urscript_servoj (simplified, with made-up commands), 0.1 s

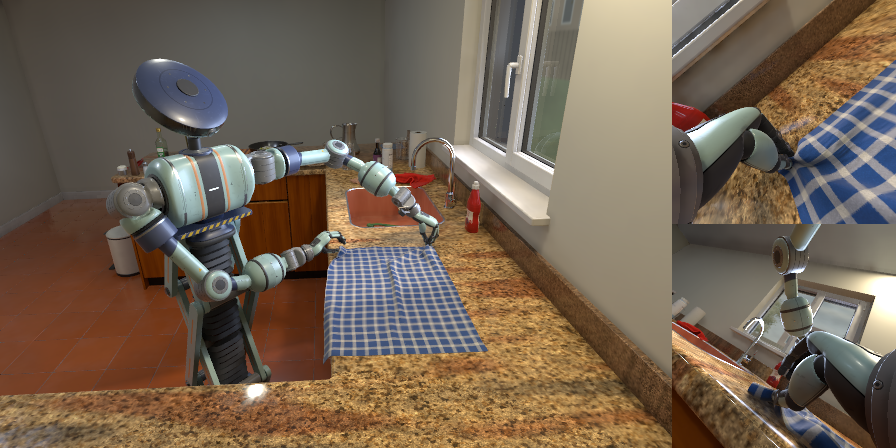R joints 24 -19 -94 70 -93 -19 116, 214 447 46, 21 83 -51, 11 50 86, 24, tips 15 27 124, 21 67 125, 4 67 125, -13 67 121. L joints 90 88 -120 76 66 -25 45, 459 721 29, 5 3 -100, -82 -57 -6, 0, tips 14 -41 125, 23 -51 126, 4 -49 126, -13 -47 122. Torso joints 507. Camera 1242 -621 771, -64 66 -39, 73 68 -3
right: servoj([0.4137, -0.3393, -1.6327, 1.2158, -1.6252, -0.3234, 2.0226])
right: rq_move(190)
right: set_thumb([0.015, 0.027, 0.124])
right: set_index([0.021, 0.067, 0.125])
right: set_middle([0.004, 0.067, 0.125])
right: set_ring([-0.013, 0.067, 0.121])
left: servoj([1.5683, 1.5382, -2.0905, 1.3305, 1.1558, -0.4397, 0.7912])
left: rq_move(255)
left: set_thumb([0.014, -0.041, 0.125])
left: set_index([0.023, -0.051, 0.126])
left: set_middle([0.004, -0.049, 0.126])
left: set_ring([-0.013, -0.047, 0.122])
set_torso([0.507])

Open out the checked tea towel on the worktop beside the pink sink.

right: servoj([0.3740, -0.2819, -1.5985, 1.3108, -1.5556, -0.2907, 1.8951])
right: set_ring([-0.012, 0.067, 0.121])
left: servoj([1.5692, 1.5396, -2.0896, 1.3332, 1.1521, -0.4420, 0.7940])
left: set_thumb([0.019, -0.076, 0.107])
left: set_index([0.018, -0.029, 0.115])
left: set_middle([0.004, -0.040, 0.121])
